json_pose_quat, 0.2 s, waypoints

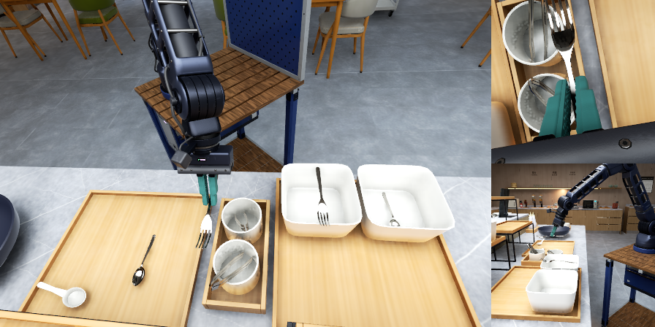R 448 669 188, 28 29 -91, 71 -70 0, 7. Camera 567 1003 674, -37 -55 -74, -77 63 -8
{"arm": {"position": [0.448, 0.669, 0.188], "rotation": [0.080, -0.902, -0.379, -0.191], "gripper": 0.007}}

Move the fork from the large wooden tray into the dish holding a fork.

{"arm": {"position": [0.373, 0.697, 0.197], "rotation": [0.058, -0.912, -0.383, -0.135]}}
